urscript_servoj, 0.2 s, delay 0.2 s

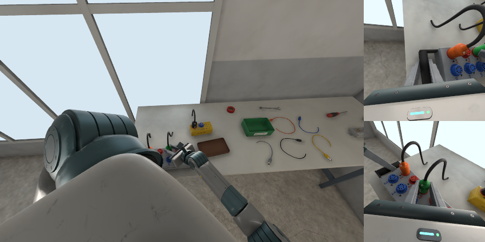R joints 31 -10 -87 78 -139 37 -12, 307 413 88, -6 80 -60, 100 7 -2, 34. L joints -43 -10 53 120 -133 55 1, 128 514 31, 52 22 -82, 76 -56 33, 29. Torso joints 912. Camera 102 61 832, 42 48 -77, 76 -66 0
servoj([0.5437, -0.1813, -1.5233, 1.3574, -2.4277, 0.6467, -0.2051]) # right
rq_move(187) # right
servoj([-0.7527, -0.1819, 0.9248, 2.0954, -2.3298, 0.9565, 0.0262]) # left
rq_move(196) # left
set_torso([0.912])

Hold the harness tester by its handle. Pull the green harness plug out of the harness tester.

servoj([0.5520, -0.1773, -1.5229, 1.3669, -2.4024, 0.6406, -0.2099]) # right
rq_move(255) # right
servoj([-0.7430, -0.1876, 0.9231, 2.0968, -2.3649, 0.9607, 0.0339]) # left
rq_move(255) # left
